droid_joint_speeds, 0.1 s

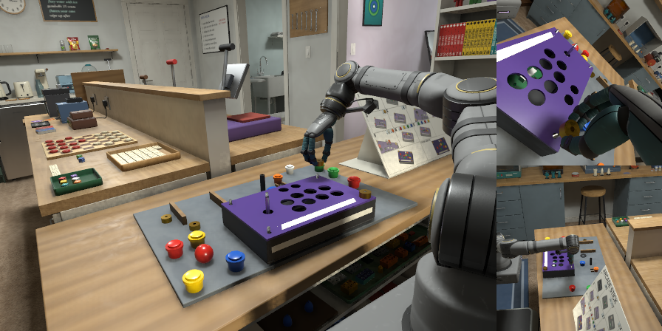R joints 67 71 88 64 -34 93 -84, 501 -145 113, 0 0 -100, 10 100 0, 19, tips 13 22 105, 20 54 106, 6 53 105. Torso joints 447. Base. Camera -64 377 358, 83 -47 -31, -51 -86 -6

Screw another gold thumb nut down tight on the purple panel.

[0.00, 0.00, 0.00, 0.00, 0.00, 0.00, 0.00, 0.95, 0.000, 0.000, 0.000, -0.001, 0.010, 0.003, 0.000, 0.000, 0.000, 0.000, 0.000, 0.000, 0.00]
